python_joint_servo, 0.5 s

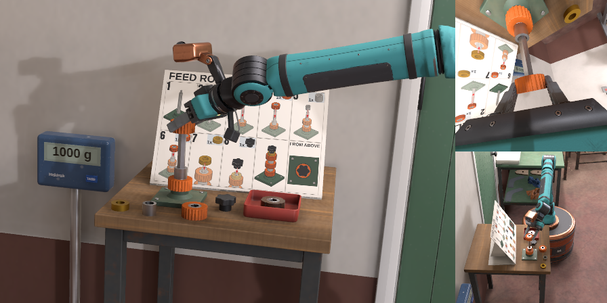R joints -17 10 94 -43 29 53, 906 183 180, 82 -9 -56, 11 99 0, 55. Base. Camera -6 1515 528, 49 -83 -24, -85 -52 6
arm.servo_j([-0.299, 0.172, 1.644, -0.752, 0.508, 0.921])
arm.gripper.move(0.055)
base.move(0.000, 0.000, 0.000)

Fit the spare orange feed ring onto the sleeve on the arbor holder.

arm.servo_j([-0.298, 0.175, 1.654, -0.769, 0.499, 0.939])
arm.gripper.move(0.045)
